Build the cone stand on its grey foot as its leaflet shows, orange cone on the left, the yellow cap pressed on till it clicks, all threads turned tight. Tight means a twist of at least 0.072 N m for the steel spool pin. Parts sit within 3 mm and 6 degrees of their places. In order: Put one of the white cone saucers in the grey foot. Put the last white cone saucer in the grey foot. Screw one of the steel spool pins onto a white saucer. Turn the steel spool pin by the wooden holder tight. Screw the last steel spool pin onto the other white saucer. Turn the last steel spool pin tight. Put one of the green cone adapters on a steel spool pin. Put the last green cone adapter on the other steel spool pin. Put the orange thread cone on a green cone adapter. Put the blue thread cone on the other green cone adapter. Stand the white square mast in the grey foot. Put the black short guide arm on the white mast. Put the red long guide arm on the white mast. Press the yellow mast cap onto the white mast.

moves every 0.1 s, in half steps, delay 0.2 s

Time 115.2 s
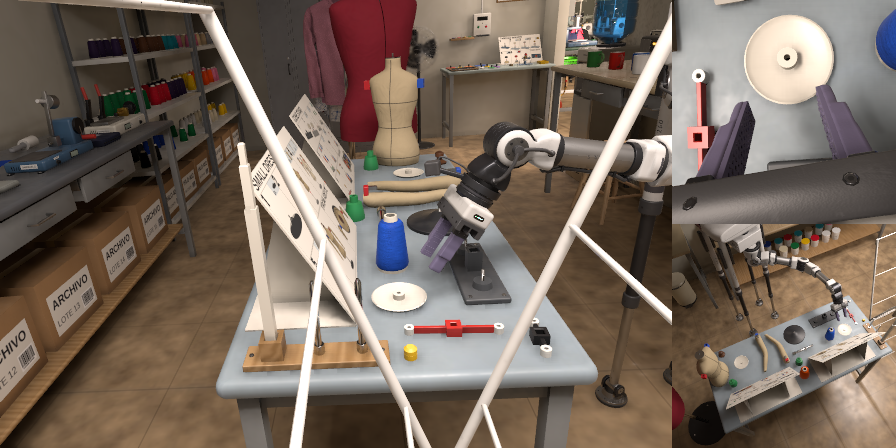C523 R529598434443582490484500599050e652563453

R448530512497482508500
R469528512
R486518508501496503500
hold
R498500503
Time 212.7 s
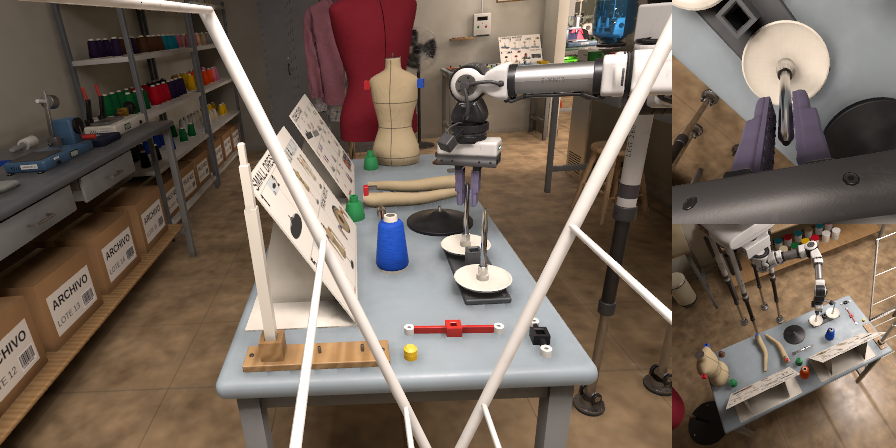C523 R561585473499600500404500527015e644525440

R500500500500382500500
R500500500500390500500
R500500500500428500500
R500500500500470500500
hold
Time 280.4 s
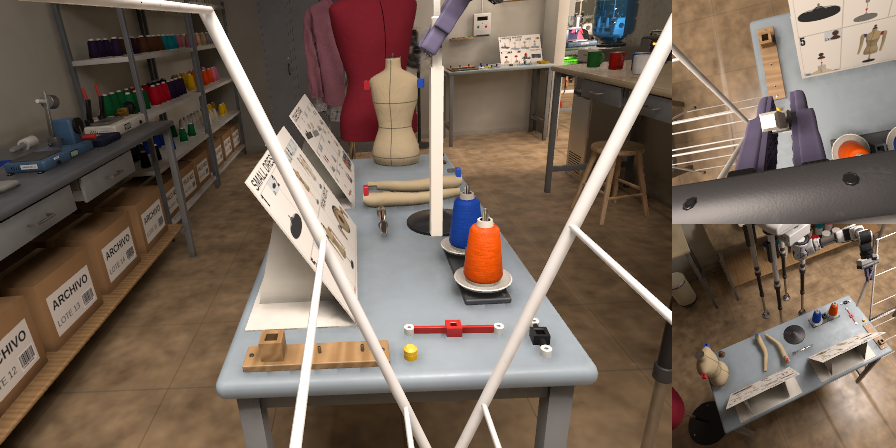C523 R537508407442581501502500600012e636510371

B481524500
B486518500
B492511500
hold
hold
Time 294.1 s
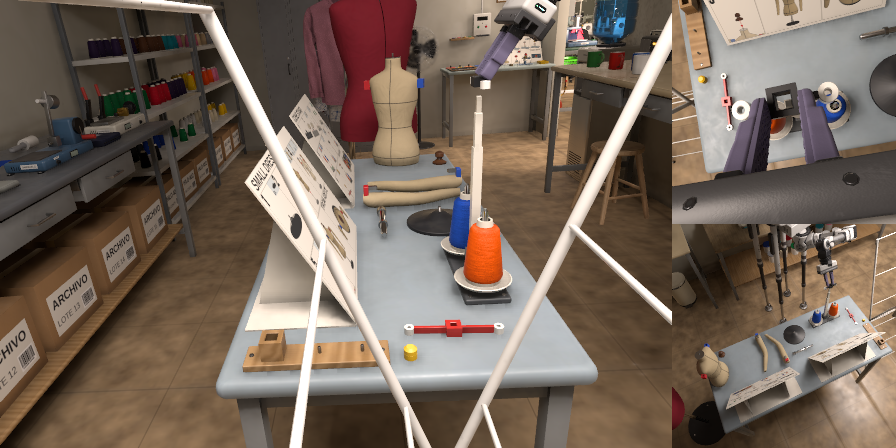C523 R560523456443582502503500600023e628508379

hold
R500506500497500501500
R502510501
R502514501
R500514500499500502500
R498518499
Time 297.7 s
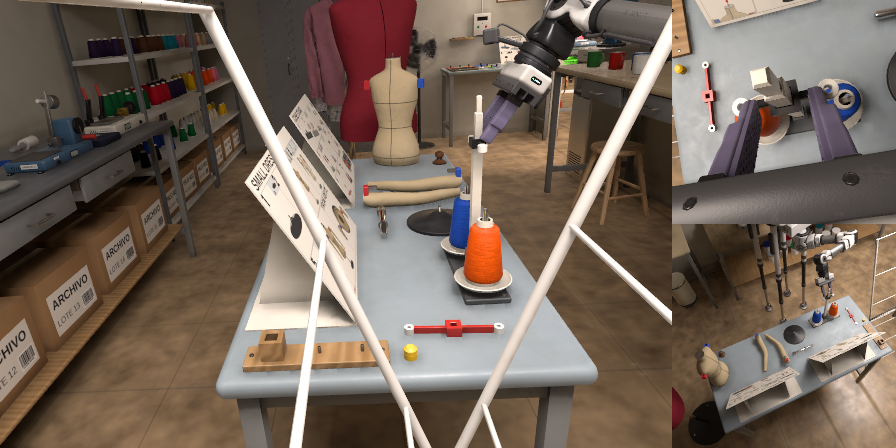C523 R562546455442582501503501600038e628517374

R534472441
R517510412500502500508
R496544401
R483564407500504500500
R473576418
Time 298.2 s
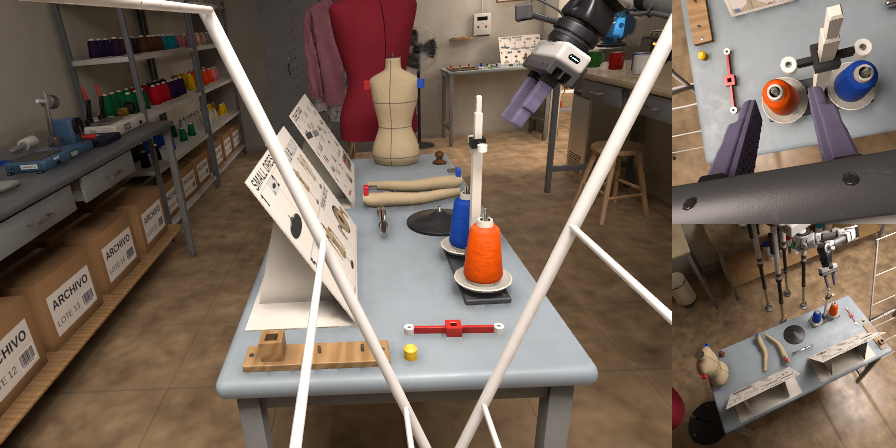C523 R569543440442581501503501600038e640522362

R466582425500502500500
R462586432500502500500
R460588435500504500500
R457590440500504500500
R455590444
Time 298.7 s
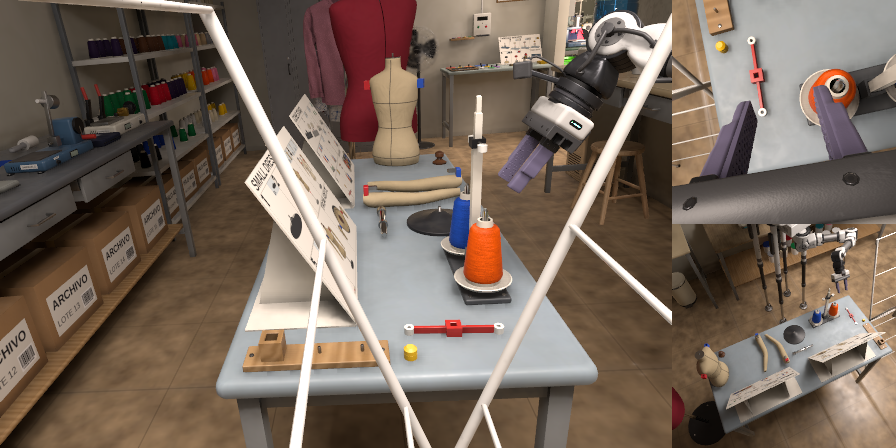C523 R560566419442582503507501600046e651539353

R452592449500502500500e509566496
R448594456e501564503
R442596469500502500500e486552510
R441592482e475544517
R447584498
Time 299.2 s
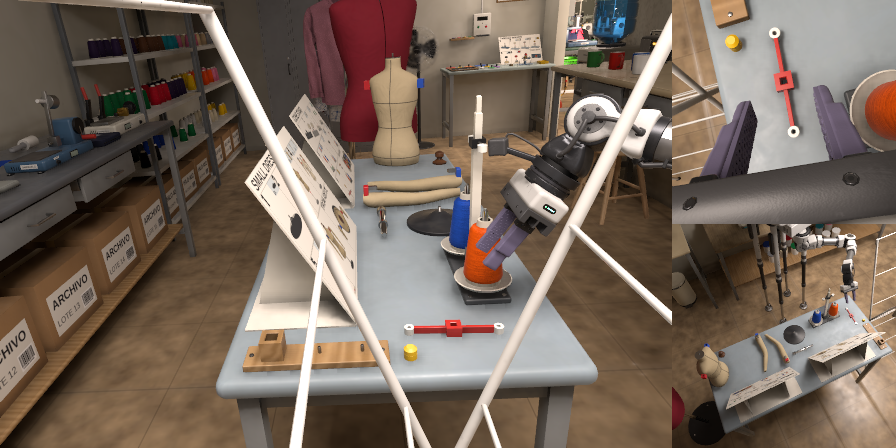C523 R548587408443582505509500600046e652554353

R457572509500500500500
R472554511
R487538506
R496520502
hold
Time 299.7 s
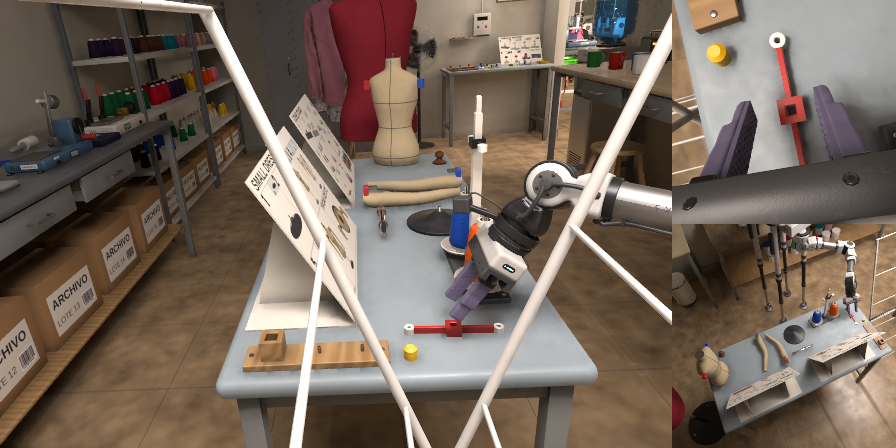C523 R538604408443582505509500600046e646563357

hold
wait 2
R500512500499500502500
R500524500499498502492
R502530501
R500526500
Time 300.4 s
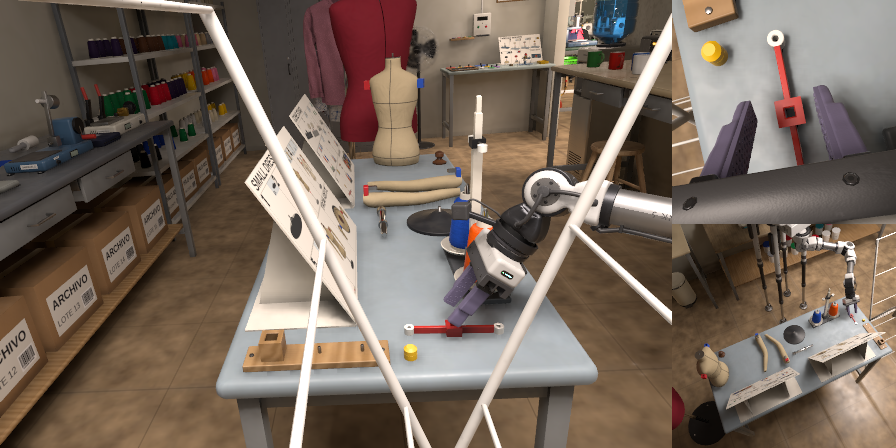C523 R538608408442582504508501600046e647564357

R501522498
R501516498
hold
hold
hold
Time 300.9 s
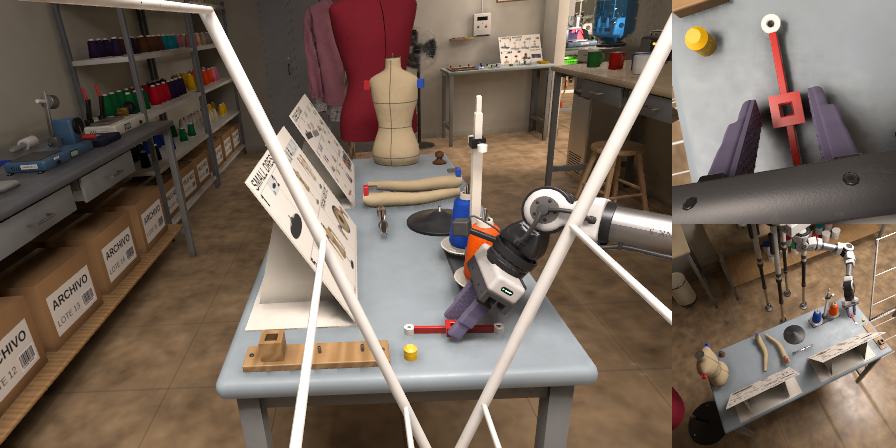C523 R538612408442581504508501600038e647567358

R500500500500500500462
hold
hold
hold
hold
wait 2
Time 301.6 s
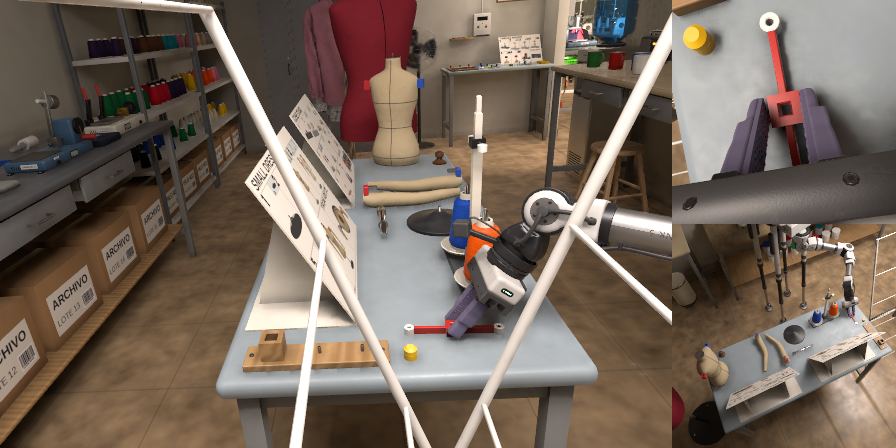C523 R538612408442581504508501600023e647567358

hold
R499480502500502500500
R501456503500506500500
R504428505500516500500
R509414508500526500500
R513400513500534500500
R516396519500538500500
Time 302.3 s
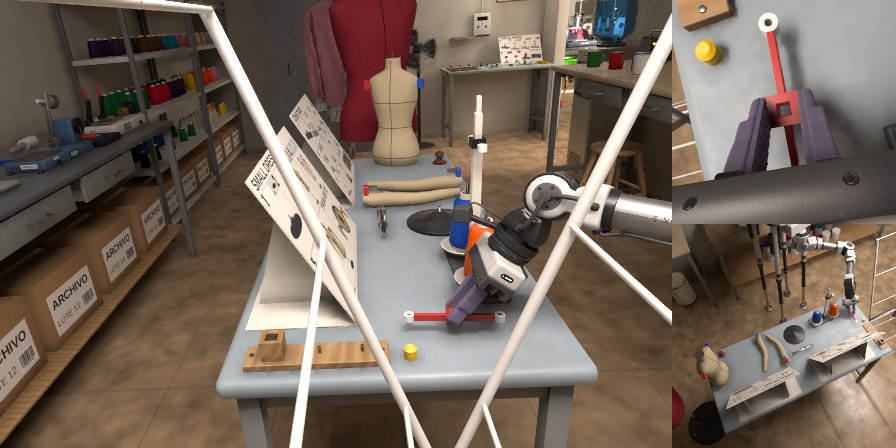C523 R539602409442581508515501599023e648560356

R516392524500538500500
R516392527501540498500
R517390529501540498500
R519390530502538501500
R519390533502538501500
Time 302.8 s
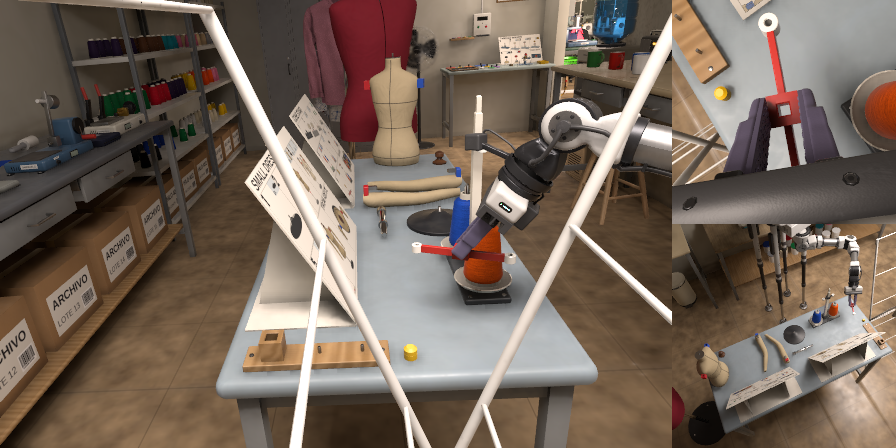C523 R543575415449582526547501588023e647547355

R520392536501538498500
R520392540501538498500
R520396543500538500500
R521400546500540500500
R522406549500540500500
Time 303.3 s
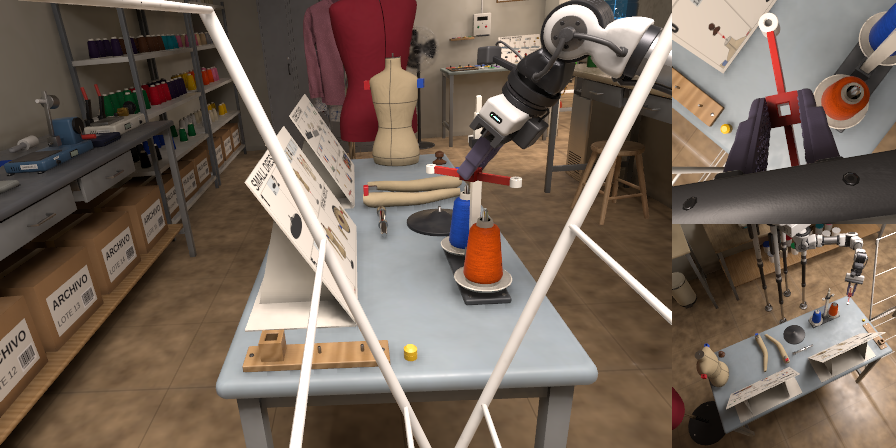C523 R548547424461582542574500567023e640536359

R522416551500540500500
R522426556500538500500
R522440559501538498500
R520452562501540498500
R519470564500540500500
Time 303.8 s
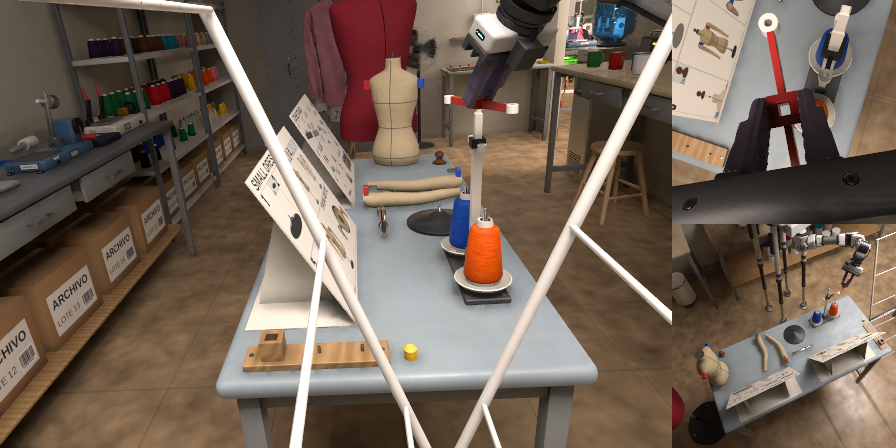C523 R554524439480582554594501535023e630526369

R519482564500538500500
R518500558500534500500
R514512549500530500500
R509524534500520500500
R505528519501510498500
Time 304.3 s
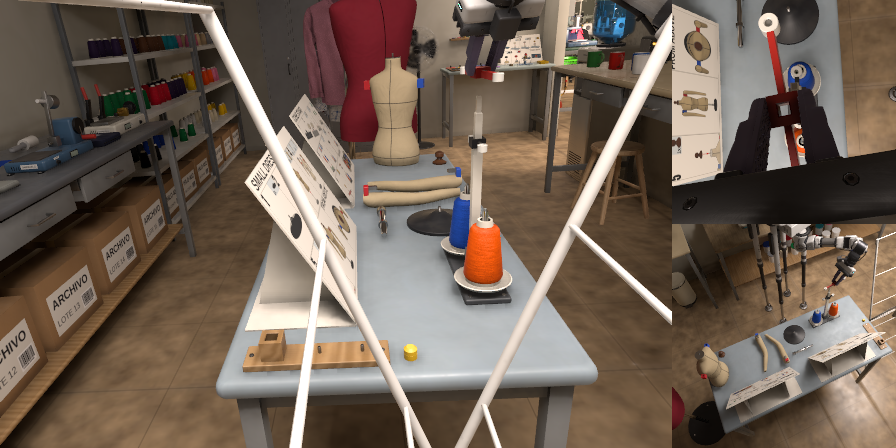C523 R559520454498582557600500503023e620524379

R502520508
R501508503500502500500
hold
hold
R500504500502500501500
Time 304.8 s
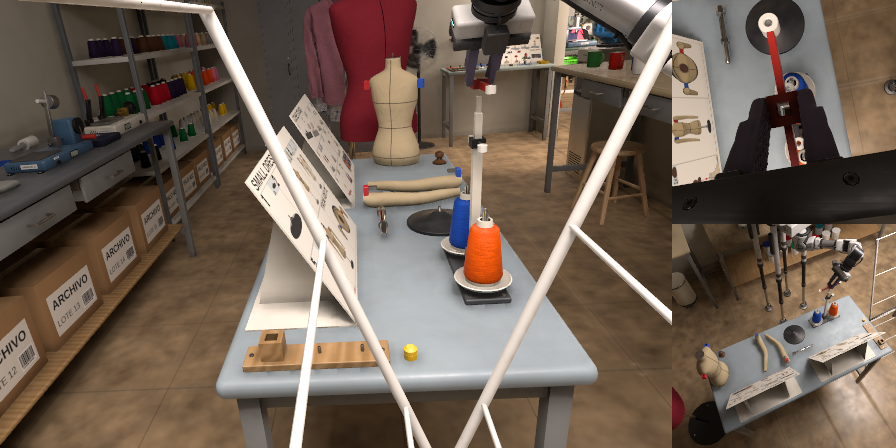C523 R559524457501582557600500498023e619527380

R500508500
R498512499
R500512500
R500510500
R501508498
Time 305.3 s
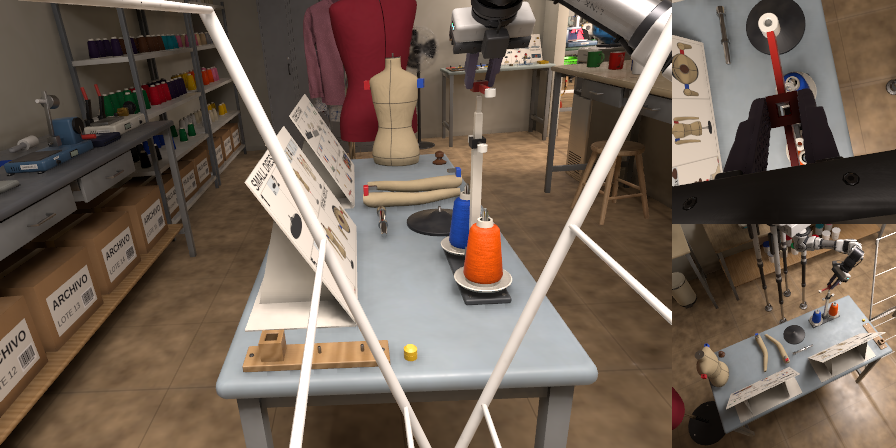C523 R559526457501581558600500498023e619528379

R501508498
R500510500
R500514500
R498518499
R498522499
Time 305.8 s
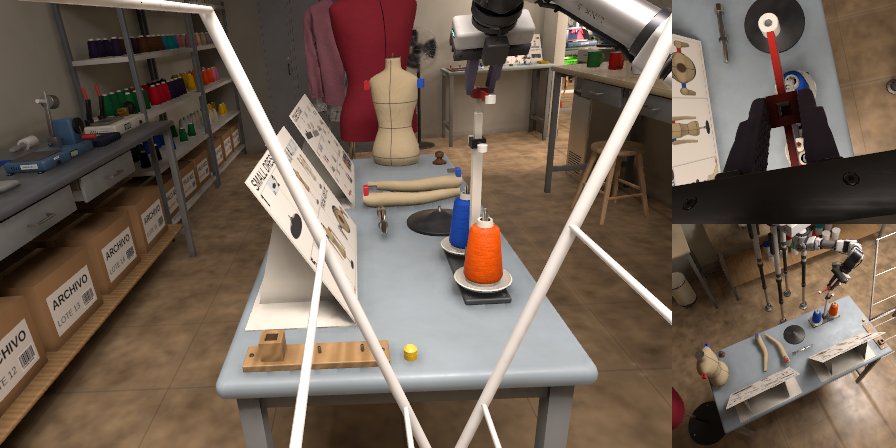C523 R559529457501581558600500498023e619530379

R500524500
R502522501
R501518503
R499512502
hold
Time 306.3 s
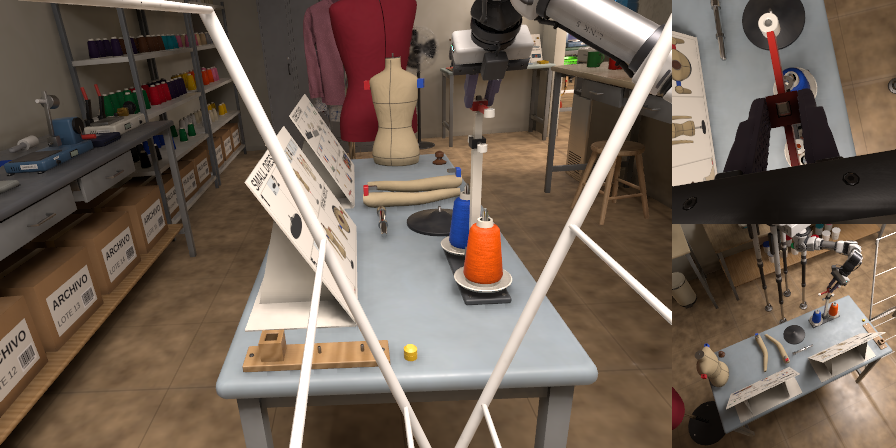C523 R559534457501581558600500498023e620533377

hold
hold
R499504502499500502515
hold
hold
R500506500
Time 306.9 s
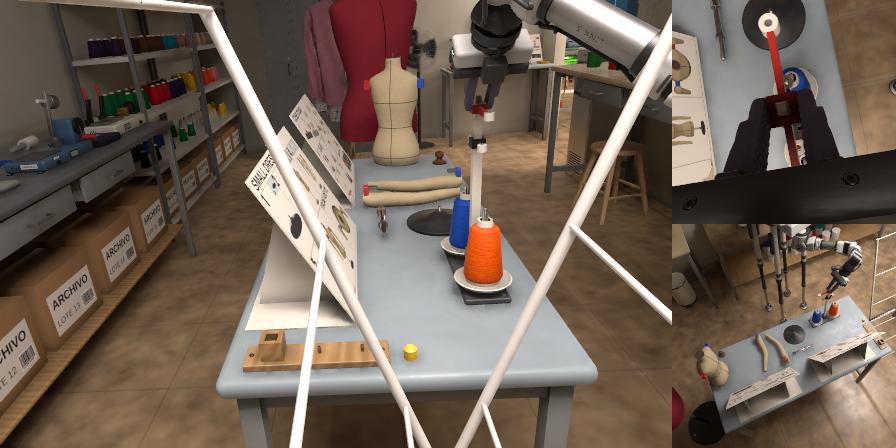C523 R559534457500581558600501498023e620534377

R500504500
hold
hold
hold
R500484488
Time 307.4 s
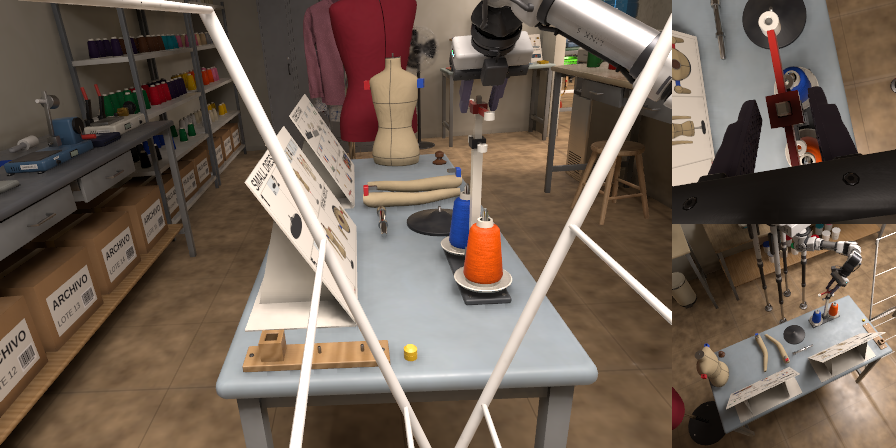C523 R559535457500581558600501498038e620534377

R497466475500496500500
R482454456500484500500
R464456445501470498506
R441478440501448498500
R423506445500432500500
